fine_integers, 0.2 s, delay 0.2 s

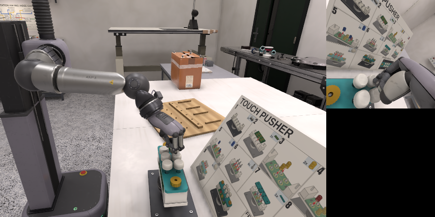R 490 -610 893, 10 -6 -99, 67 -74 11, 0, tips 18 37 67, 15 39 104, 5 37 62, -8 34 55. Base. Camera 362 -1067 1220, 19 90 -39, 98 -20 2
49042,-61005,89304,28441,11032,1161,0,1789,3698,6738,1467,3878,10411,506,3653,6250,-837,3366,5543,0,0,0

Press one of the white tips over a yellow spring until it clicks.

46582,-60959,90116,28497,11044,1025,0,1790,3734,6725,1369,4216,10507,503,3625,6264,-857,3382,5560,11,15,1
